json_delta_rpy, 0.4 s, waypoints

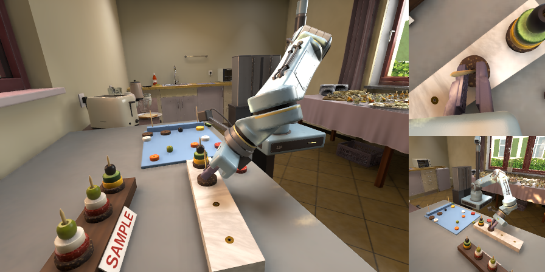R 530 -480 56, -34 -58 -74, -87 50 0, 12. Camera 903 -577 269, -92 22 -32, 24 97 -4

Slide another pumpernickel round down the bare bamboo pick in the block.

{"arm": {"position": {"x": 10.2, "y": 22.8, "z": 12.1}, "rotation": {"roll": 0.1, "pitch": 0.0, "yaw": 0.1}}}
